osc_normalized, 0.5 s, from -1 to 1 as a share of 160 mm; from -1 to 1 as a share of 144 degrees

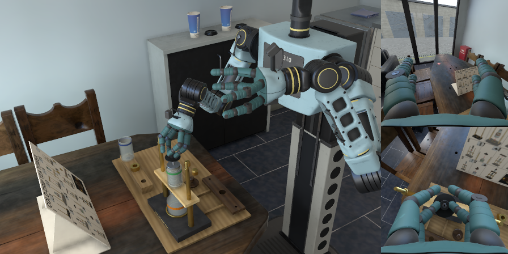R 526 -50 302, 59 24 -77, 37 -93 0, 12, tips 18 -14 131, 19 14 131, -19 15 131, -19 -15 131. L 517 271 645, 93 -37 -7, -37 -93 2, 112, tips 19 66 131, 19 -66 131, -19 -66 131, -19 66 131. Base. Camera 900 886 992, -38 -77 -51, -88 47 -6

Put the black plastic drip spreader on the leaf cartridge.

[-0.004, -0.005, 0.001, 0.000, 0.000, 0.000, 0.78, 0.000, 0.000, 0.000, 0.000, 0.000, 0.000, 0.000, -0.006, -0.003, 0.000, 0.004, -0.006, 0.000, 0.000, 0.000, 0.000, 0.000, 0.000, -1.00, 0.000, 0.000, 0.000, 0.000, 0.000, 0.000, 0.000, 0.000, 0.000, 0.000, 0.000, 0.000, 0.000, 0.000, 0.000]
